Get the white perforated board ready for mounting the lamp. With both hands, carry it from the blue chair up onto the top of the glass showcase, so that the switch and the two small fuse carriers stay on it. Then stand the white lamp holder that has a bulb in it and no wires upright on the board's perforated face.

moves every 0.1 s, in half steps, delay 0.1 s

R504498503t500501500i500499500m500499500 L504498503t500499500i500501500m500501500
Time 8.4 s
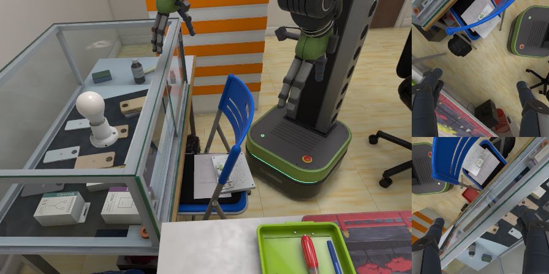C544 R472591456500600500430500428126t500425646i512574647m488574647e516504502 L551591379500600500570500572126t500575645i512426647m488426647e595504425

R506496487496500510500t500509500i500491500m500491500 L500506502501502508500t500491500i500509500m500509500
R512496459492498523500t500512500i500488500m500488500 L494518499501508522500t500488500i500512500m500512500
R526502435486496538500t500511500i500489500m500489500 L490530498500514540500t500489500i500511500m500511500
R545508420480496554500t500510499i500490499m500490499 L490538500499520557500t500489500i500511500m500511500
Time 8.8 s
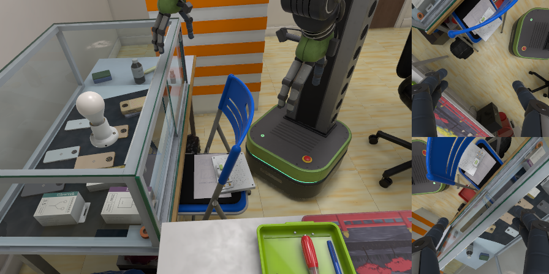C544 R472591452493600498431493428112t500435646i512564647m488564647e519506502 L550593379493600501571504570112t500566646i512436647m488436647e597505425

R565516421474498561500t500511500i500489500m500489500 L493538505496522566500t500489500i500511500m500511500
R581520432470498564500t500511500i500489500m500489500 L496534514495524570500t500489500i500511500m500511500
R595522450466498564500t500512500i500488500m500488500 L501524520491526571500t500489500i500511500m500511500
R602522467462496561500t500511500i500489500m500489500 L504516527487526571500t500489500i500511500m500511500
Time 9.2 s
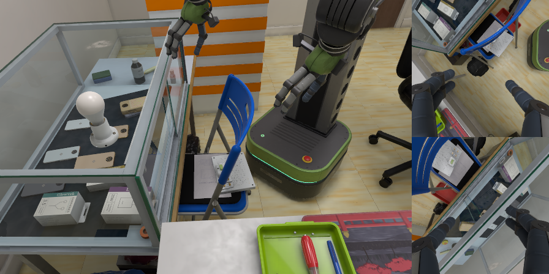C544 R482593439460590484440461430087t500447646i512551647m488551647e535517507 L547599380458591502573532560087t500553646i512448647m488448647e608515432

R608520482459496558500t500511500i500489500m500489500 L507508531483526570500t500489500i500511500m500511500
R614514495455492554500t500511500i500488500m500488500 L510502538481524570500t500489500i500511500m500511500
R618508506452490551500t500512500i500488500m500488500 L516496543477522571500t500489500i500512500m500512500
R623504517446484546500t500503500i500498500m500498500 L519490549473520571500t500499500i500501500m500501500
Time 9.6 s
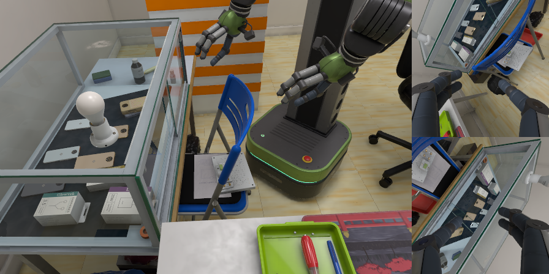C544 R499596435434566464461429442060t500461646i512538647m488538647e553527523 L548600385425567504561565546061t500540646i512461647m488461647e622524442

R626498525443480542500t500511498i500491499m500491499 L524484556467516568500t500492498i500506499m500506499
R628492534440474537500t500503499i500497499m500497499 L525478561465514568500t500495500i500504500m500504500
R629486540439468531500t500511497i500491498m500491498 L528474565462510565500t500492499i500506499m500506499
R628484546437462525500t500500501i500499500m500499500 L530470567458508562500t500485497i500513498m500513498
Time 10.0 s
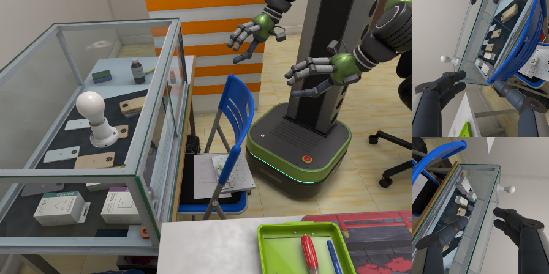C544 R520595438427533440486407466044t500469645i512531646m488531646e562531544 L551597394406533504533591527048t500532645i512467647m488467647e633530457

R618482547445460516500t500498501 L531470563460504552500t500497500i500503500m500503500
R603482542454462509500i500502501m500502501 L528472557463500543500t500504501i500499501m500499501
R572486531467470503500 L520480540473498528500t500508502i500495501m500495501
R540492518
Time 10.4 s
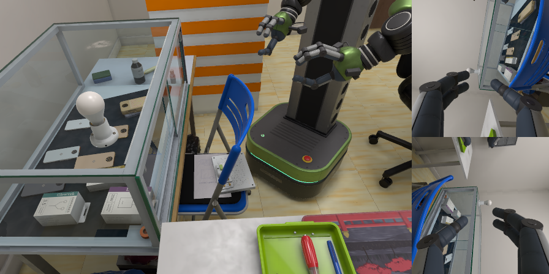C544 R540591445440505420500400495044t500469645i512530646m488530646e560530562 L556591404400505502505600504040t500529645i512472647m488472647e641531471

hold
hold
hold
hold
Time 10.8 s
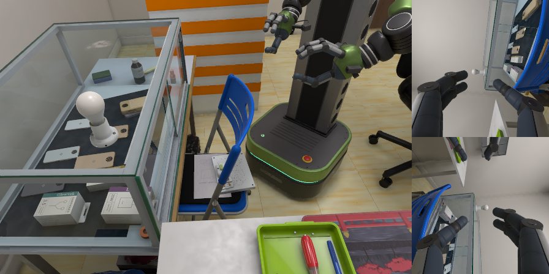C544 R543590446445500417500400500044t500468645i512530646m488530646e559530566 L556590405400501501501600500045t500532646i512470647m488470647e642531474

hold
hold
L501496506
R501498504 L501496506500500502500
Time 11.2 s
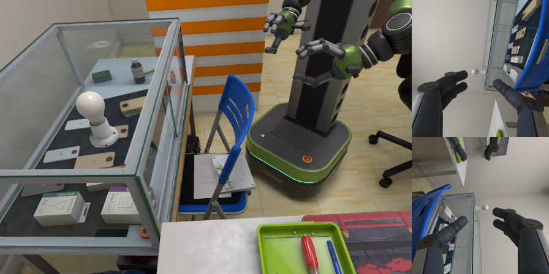C544 R543590446445500417500400500044t500468645i512530646m488530646e559530566 L556591405400501501501600500045t500532646i512469647m488469647e642531474

hold
hold
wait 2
R500502500 L500502502
R500508500e500510498 L500508502e500510498
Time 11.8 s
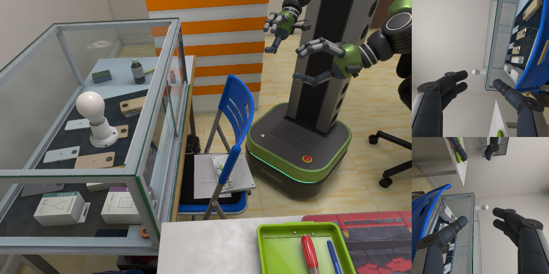C544 R543590446445500417500400500044t500468645i512530646m488530646e559530566 L556590406400500501500600500045t500532646i512469647m488469647e643531475

R500516500e500520500 L500516502e500520500
R502526502e500530500 L502526502e500530500
R502534502e500536500 L502534502e500536500
R502542502e500544500 L502542502e500544500
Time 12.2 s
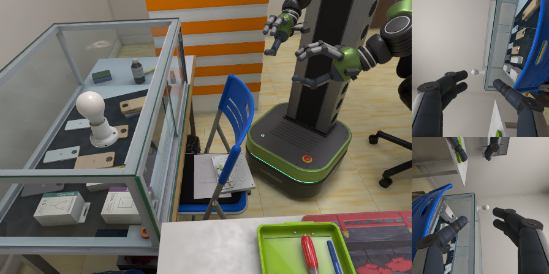C544 R543593446444500417500400500044t500468645i512530646m488530646e559532566 L556593406400500501500600500045t500532646i512469647m488469647e642534475

R500548502e500550500 L502548500e500550498
R500556502e500554498 L502556500e499554496
R500564502e501554494 L500562500e497554493
R502562502e501554494 L500562502e497554493
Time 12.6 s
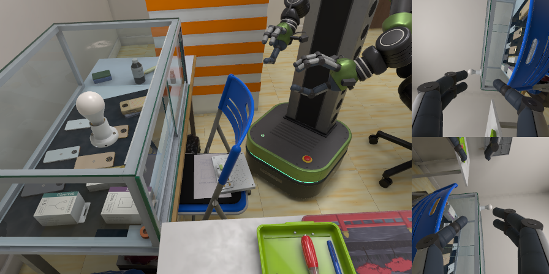C544 R543601446444500417500400500044t500468645i512530646m488530646e559540566 L556601406400500501500600500045t500532646i512469647m488469647e642542474

R502556502e501554496 L500556502e498552498
R502550500e500552500 L502550502e500552500
R502550500e500552500 L502548502e500552500
R500550502e500552498 L502550502e500552500
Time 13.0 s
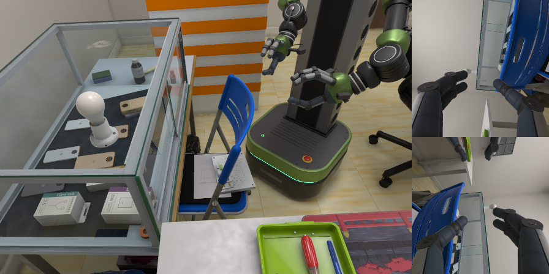C544 R543611446445500417500400500044t500468645i512530646m488530646e559549565 L556611406400500501500600500045t500532646i512469647m488469647e642550474

R500548502e500552500 L502550502e500552500
R500550502e500552500 L500552502e500552498
R502550502e500552500 L500550500e500552500
R502552502e500552498 L500552502e500552498
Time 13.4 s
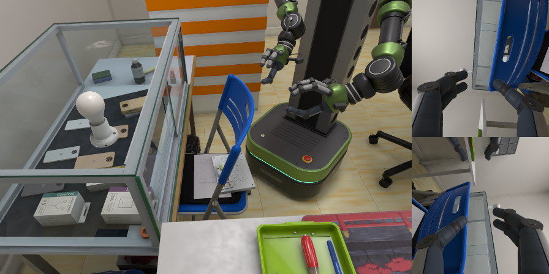C544 R543620446444500417500400500044t500468645i512530646m488530646e559558565 L556620406400500501500600500045t500532646i512469647m488469647e642559474

R502552500e500552498 L502550502e500552500
R500550500e500552498 L502550502e500552500
R500550502e500552500 L502548500e500552500
R500548502e500552500 L502548500e500552500
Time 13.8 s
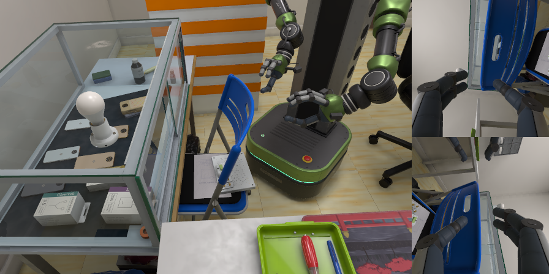C544 R543629446444500417500400500044t500468645i512530646m488530646e559566565 L556628406400500501500600500045t500532646i512469647m488469647e642568474

R502550502e500552500 L500550502e500552500
R502550502e500552500 L500550502e500552500
R502550502e500552500 L500550502e500552500
R502550502e500552500 L502550500e500552500
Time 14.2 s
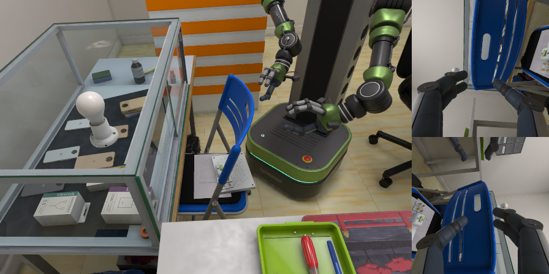C544 R543637446444500417500400500044t500468645i512530646m488530646e559575565 L556637406400500501500600500045t500532646i512469647m488469647e642576474

R500550500e500552500 L502550502e500552500
R500550500e500552500 L502550502e500552500
R500550500e500552500 L500550502e500552500
R502552502e500552498 L500552502e498552498
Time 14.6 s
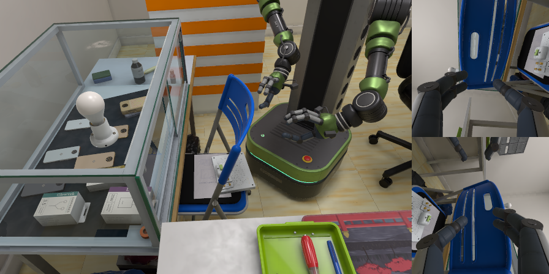C544 R543646446445500417500400500044t500468645i512530646m488530646e559584565 L556646406400500501500600500045t500532646i512469647m488469647e642585474

R502548502e500552500 L500548500e500552500
R502550502e500552500 L502550500e500552500
R500550502e500552500 L502548500e500552500
R500552502e500552498 L502552502e500552500
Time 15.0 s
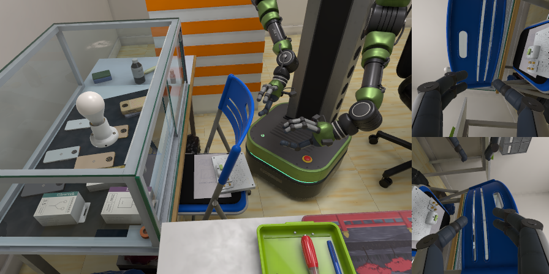C544 R543654446444500417500400500044t500468645i512530646m488530646e559592565 L556654406400500501500600500045t500532646i512469647m488469647e642594474

R500550500e500552500 L500550502e500552500
R502550500e500554500 L500550502e500552500
R502550500e500554500 L500550500e500554500
R502554502e500554498 L502554502e500554498
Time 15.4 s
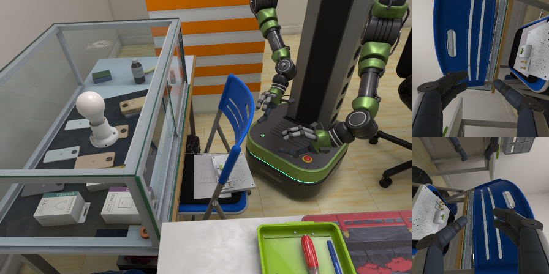C544 R543663446444500417500400500044t500468645i512530646m488530646e559601565 L556663406400500501500600500045t500532646i512469647m488469647e642603474

R500552502e500554500 L502552502e500554500
R500552502e500554500 L502552502e500554500
R500550500e500554500 L500550500e500554500
R500552502e500554500 L500552500e500554500
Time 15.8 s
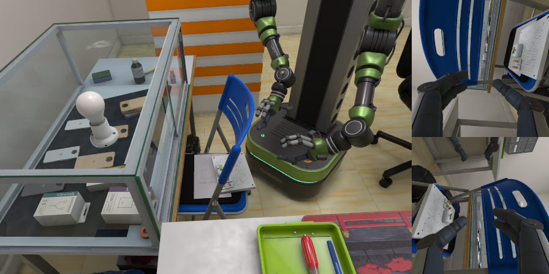C544 R543672446444500417500400500044t500468645i512530646m488530646e559610565 L556672406400500501500600500045t500532646i512469647m488469647e642611474

R500554502e500554498 L500552500e500554498
R500552502e500554498 L500552502e500554500
R502550500e500554500 L502550502e500554500
R502546500e500554502 L502546502e502554502
